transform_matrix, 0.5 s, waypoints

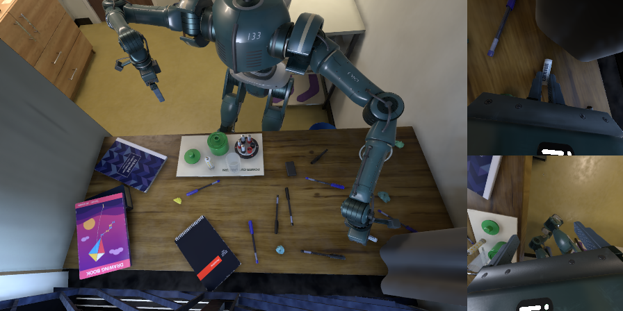R 315 -282 201, 1 0 -100, -65 -76 -1, 110. L 483 633 15, 1 50 -86, 100 -4 -1, 13. Base. Camera 720 321 839, -36 -26 -90, -43 90 -9
right matrix: 0.756 -0.655 0.006 0.315 -0.655 -0.756 0.004 -0.282 0.002 -0.007 -1.000 0.201; gripper: 0.110
left matrix: 0.037 0.999 0.012 0.483 0.864 -0.038 0.502 0.633 0.503 -0.008 -0.865 0.015; gripper: 0.013
base: 0.000 0.000 0.000

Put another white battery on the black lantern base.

right matrix: 0.757 -0.654 0.007 0.315 -0.654 -0.757 0.005 -0.282 0.002 -0.008 -1.000 0.202
left matrix: 0.220 0.976 -0.007 0.459 0.975 -0.219 0.032 0.486 0.029 -0.014 -0.999 0.103; gripper: 0.000
